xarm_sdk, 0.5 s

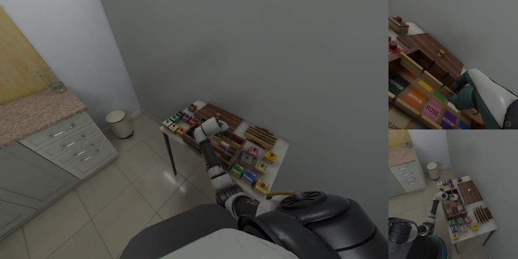R 510 -349 88, 7 -11 -99, 57 -81 13, 0, tips 16 39 124, 21 53 125, 6 52 124, -10 40 60, -20 35 59. Base. Camera 66 -31 699, 63 -23 -74, -35 -94 0
arm.set_servo_cartesian([510.3, -348.8, 88.1, 172.6, 0.4, 34.7])
arm.set_gripper_position(0)
arm.move_thumb(15.6, 38.8, 124.0)
arm.move_index(20.9, 53.4, 124.7)
arm.move_middle(6.4, 52.5, 123.8)
arm.move_ring(-10.1, 40.0, 60.5)
arm.move_little(-20.0, 35.0, 59.0)
base.move(0.0, 0.0, 0.0)

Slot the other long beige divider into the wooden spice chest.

arm.set_servo_cartesian([511.8, -351.4, 83.6, 172.6, 0.3, 33.5])
arm.move_thumb(19.5, 72.3, 107.2)
arm.move_index(19.9, 36.2, 116.0)
arm.move_middle(4.7, 37.0, 114.3)
arm.move_ring(-10.2, 40.0, 59.9)
arm.move_little(-19.2, 35.1, 59.4)
base.move(0.2, 0.1, 0.0)
